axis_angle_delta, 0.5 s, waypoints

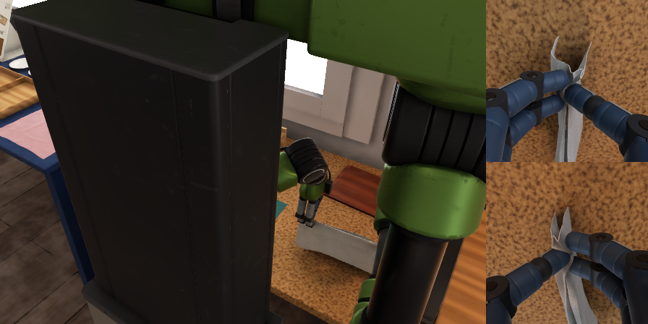R 396 -166 110, 1 0 -100, -100 5 -1, 0, tips 0 -6 143, 12 7 145, -12 8 145. L 385 38 110, 0 -1 -100, 100 5 0, 0, tips 0 7 143, 12 -8 145, -12 -9 146. Base. Camera -347 -257 863, 66 45 -60, 56 -83 0

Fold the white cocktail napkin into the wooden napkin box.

right position: 5.4 9.1 3.2; rotation: 0.40 0.14 -0.90 1.1; thumb: 0.0 0.4 -0.2; index: 0.0 -0.4 -0.1; middle: 0.0 -0.5 -0.2
left position: 5.9 9.2 3.2; rotation: 0.50 -0.31 -0.81 0.9; gripper: 0.1; thumb: 0.0 -0.4 -0.2; index: 0.0 0.3 -0.1; middle: 0.0 0.6 -0.2
base: 0.0 0.0 0.0
